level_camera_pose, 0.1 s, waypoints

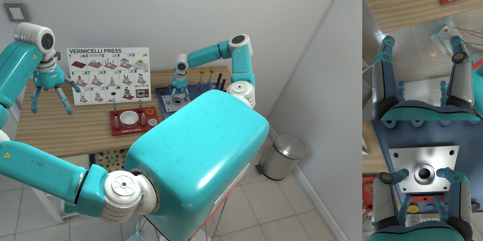R 86 889 1017, 0 100 0, 85 0 -53, 74, tips 0 -44 123, 44 0 123, 0 44 123, -44 0 123. L -337 564 571, 0 100 0, 67 0 74, 126, tips 0 73 123, 73 0 123, 0 -73 123, -73 0 123. Base. Camera 973, 9 73 68, 99 -12 0
R521722504500600500585500447074t500500500i500500500m500500500r500500500 L416641393500600500567500574126t500500500i500500500m500500500r500500500 B500500500

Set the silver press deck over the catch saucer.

R523725506500600501587500450074m500501500r499500500 L415641393 B501500500
